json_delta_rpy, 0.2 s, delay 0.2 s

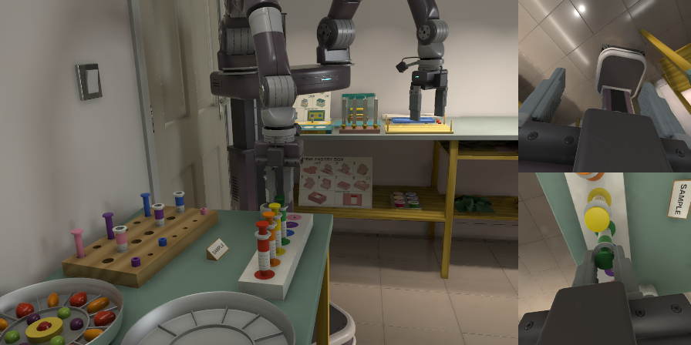R 499 -349 142, -1 -1 -100, -73 -68 1, 23. L 436 204 251, 0 0 -100, 0 -100 0, 94. Base. Camera 1252 -848 450, -83 49 -27, 52 85 -5

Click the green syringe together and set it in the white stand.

{"right": {"grip": 0.43}}
